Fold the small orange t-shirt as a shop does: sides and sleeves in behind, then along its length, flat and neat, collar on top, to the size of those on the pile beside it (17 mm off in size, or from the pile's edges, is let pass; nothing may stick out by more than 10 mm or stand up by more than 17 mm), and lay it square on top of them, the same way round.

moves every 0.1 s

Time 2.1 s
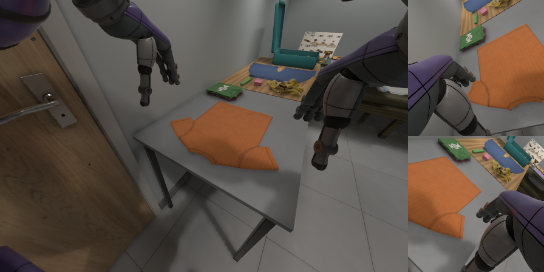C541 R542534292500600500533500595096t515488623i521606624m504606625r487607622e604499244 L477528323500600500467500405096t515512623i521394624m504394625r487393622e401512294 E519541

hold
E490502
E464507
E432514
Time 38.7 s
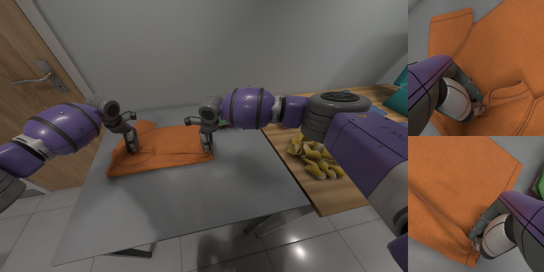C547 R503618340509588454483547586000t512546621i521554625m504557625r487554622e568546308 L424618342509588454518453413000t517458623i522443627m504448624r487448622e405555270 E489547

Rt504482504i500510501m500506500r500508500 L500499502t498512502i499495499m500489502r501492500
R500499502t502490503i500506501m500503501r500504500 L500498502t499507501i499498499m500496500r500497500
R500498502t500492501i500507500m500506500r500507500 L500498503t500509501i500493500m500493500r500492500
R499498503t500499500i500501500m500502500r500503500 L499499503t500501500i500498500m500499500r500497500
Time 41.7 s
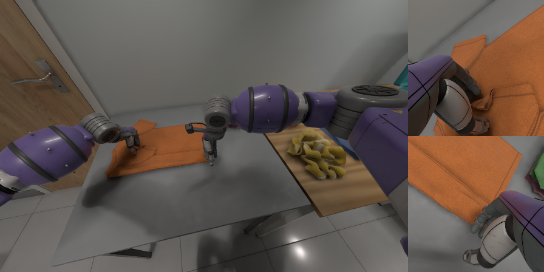C547 R506610322509588454483547587029t515525625i521569626m504569626r487570622e579541305 L425617344501600493520493402040t515480625i521426625m504426625r487425622e395559256 E489547

R501511497 L499500504
R500510498 L499500505
R500508499 L499500507
R500505501 L499500507
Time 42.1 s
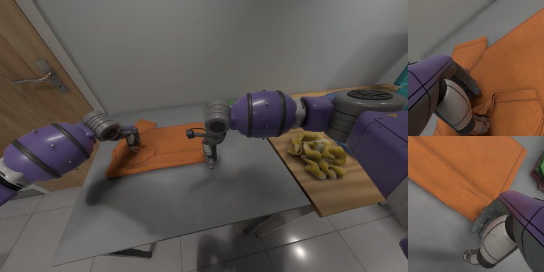C547 R506613321509588454483547586029t515525625i521569626m504569626r487570622e579543305 L425617347502600493520493402040t515480625i521426625m504426625r487425622e396559258 E489547

R500503502 L498500507
R499501504 L498500508e503497506
R498501506 L498500509e503495506
R498501508 L499500509e504498506
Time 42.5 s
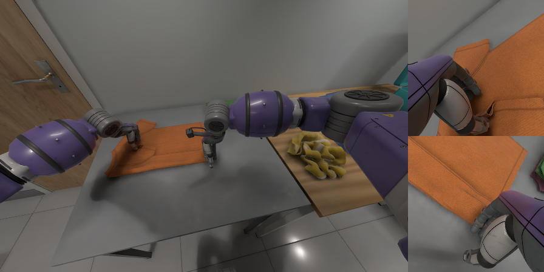C547 R506614324510588454483547586029t515525625i521569626m504569626r487570622e578544305 L424618350501600493520493402040t515480625i521426625m504426625r487425622e397558261 E489547

R498501509 L499501508
R498500510 L498500509
R498500511 L497499510
R498501512 L498500510
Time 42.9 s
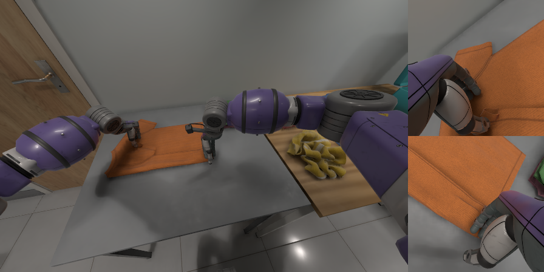C547 R505614328509588454483547586029t515525625i521569626m504569626r487570622e576544306 L423617354501600493520493402040t515480625i521426625m504426625r487425622e400558263 E489547

R497501514 L499501509
R497501514 L498500508
R497500514 L498500508
R497500515 L498500509
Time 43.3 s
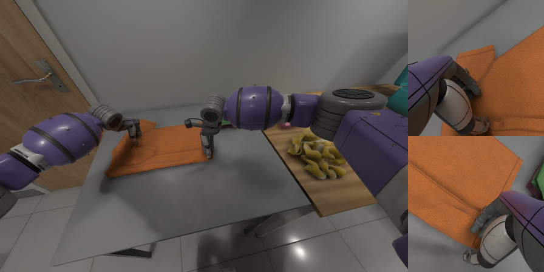C547 R504615333510588453483547586029t515525625i521569626m504569626r487570622e573544307 L422618357502600493520493402040t515480625i521426625m504426625r487425622e402558266 E489547

R497500515 L498500508
R497500515 L499500508
R497500515 L499500507
R497501514 L499500507
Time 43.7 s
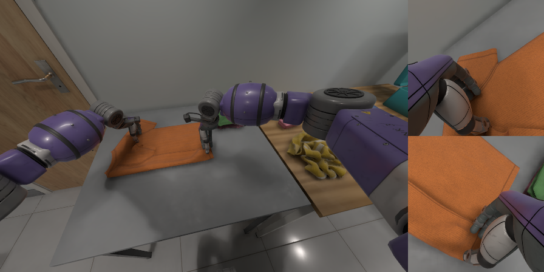C547 R503615340510588453483547586029t515525625i521569626m504569626r487570622e569544308 L422618361502600493520493402040t515480625i521426625m504426625r487425622e405557268 E489547

R497501513 L499500506
R497500512 L499500505
R498500511 L499500504
R499500510 L499498503501500500500
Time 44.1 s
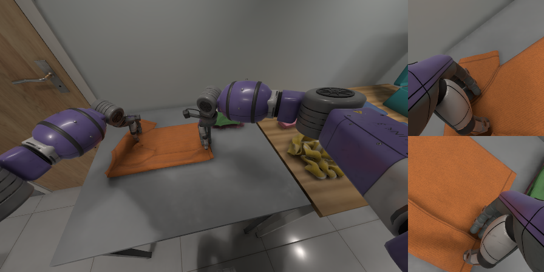C547 R502615346510588454483547586029t515525625i521569626m504569626r487570622e565544309 L421618363502600493520493402040t515480625i521426625m504426625r487425622e407557270 E489547

R498500509501500500500 L499495503
R498497508503500501500 L499491503502500501500
R499494507504500501500 L500488503502500501500
R499491507507500502500 L499486502502500500500
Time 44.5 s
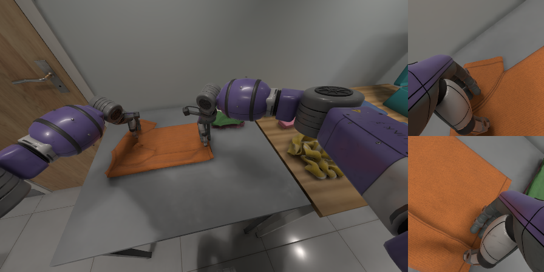C547 R501613349509590457482543588029t515525625i521569626m504569626r487570622e564544309 L421613365501600496520496402040t515480625i521426625m504426625r487425622e406556270 E489547

R499488506509500502500 L500486502503500500500
R499486505510500502500 L500486502503500501500
R499487504510500502500 L500488501502500501500
R499490503508500502500 L499490501
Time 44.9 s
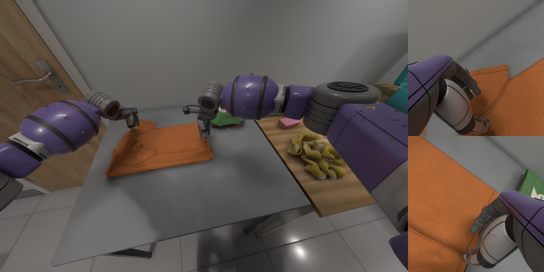C547 R500608352506596471481529594029t515525625i521569626m504569626r487570622e568541309 L421608365500600499520499402040t515480625i521426625m504426625r487425622e404555270 E489547

R500493501505500501500 L500494501501500500500
R500496501503500500500 L500497501
hold
hold
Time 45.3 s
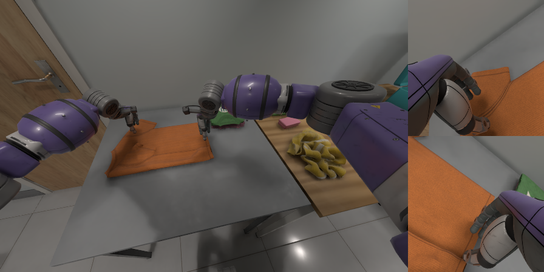C547 R500607352505597475481526595029t515525625i521569626m504569626r487570622e570541308 L421607366500600500520500402040t515480625i521426625m504426625r487425622e404554269 E489547

hold
B504500500
B516501501
B532502501
B544502502
